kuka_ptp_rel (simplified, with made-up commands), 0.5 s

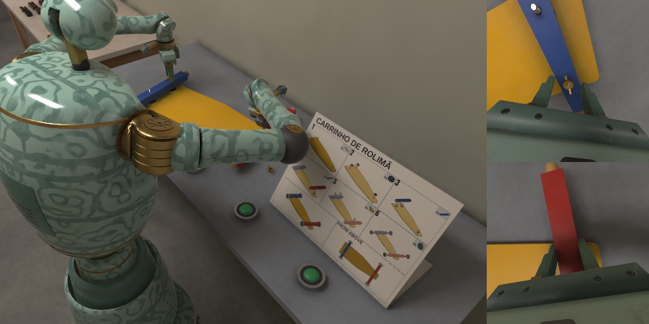R joints 87 40 -87 97 -149 83 36, 615 -193 847, 45 2 -89, 4 -100 0, 37. L joints 101 40 -99 70 -117 98 147, 611 308 875, 0 0 -100, 53 85 0, 48. Torso joints 252. Base. Camera -288 -768 1648, 59 46 -67, 62 -79 1

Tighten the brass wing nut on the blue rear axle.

R: GRIP(0.2)
L: PTP_REL {A1 -1.29, A2 0.08, A3 1.86, A4 -0.07, A5 -1.66, A6 0.83, A7 17.65}
